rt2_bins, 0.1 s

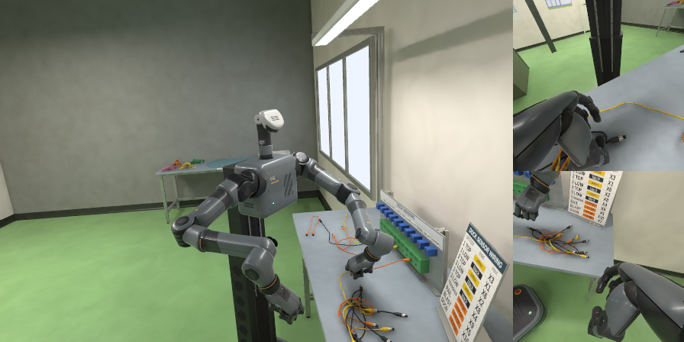R 421 -451 193, -37 17 -91, 89 34 -30, 12, tips 17 26 108, 26 66 109, 6 44 75, -13 41 67. L 476 34 102, -3 45 -89, 87 45 20, 12, tips 17 -26 107, 26 -66 109, 6 -44 75, -13 -41 67. Base. Camera 947 -1154 849, -63 75 -22, 78 62 -9

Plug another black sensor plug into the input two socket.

0 128 128 128 128 128 128 223 128 128 128 128 128 128 128 128 128 128 128 128 128 128 121 128 128 137 221 128 128 128 128 128 128 128 128 128 128 128 128 128 128 128
